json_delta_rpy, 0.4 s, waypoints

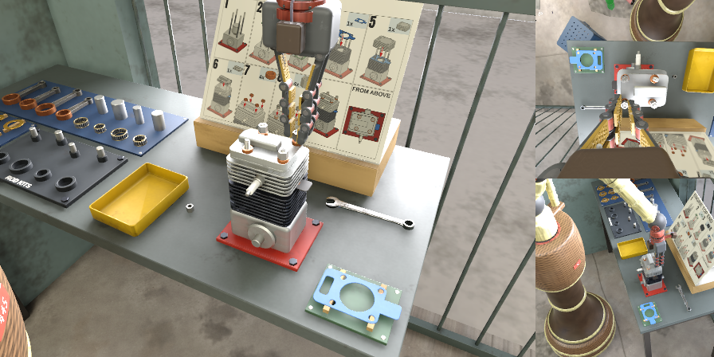R 609 161 226, 0 0 -100, -74 67 0, 12. Camera 403 -329 542, 24 75 -62, 95 -31 -1

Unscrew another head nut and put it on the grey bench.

{"arm": {"position": {"x": -0.2, "y": -0.6, "z": 0.2}, "rotation": {"roll": 0.0, "pitch": 0.1, "yaw": 36.8}, "grip": 0.06}}
